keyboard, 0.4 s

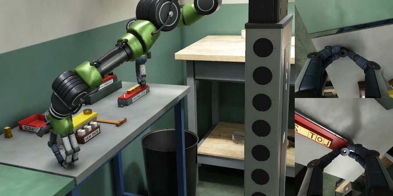R -51 466 1750, 0 100 1, -17 0 99, 16, tips 0 -17 145, 12 15 146, -12 17 146. L -271 503 1059, 0 100 0, -76 0 65, 17, tips 0 17 145, 12 -17 146, -12 -17 146. Base. Camera 519, -2 30 95, 100 6 0

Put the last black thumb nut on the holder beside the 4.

R> x14 L> d6 r29 w26 e2 j5 x15
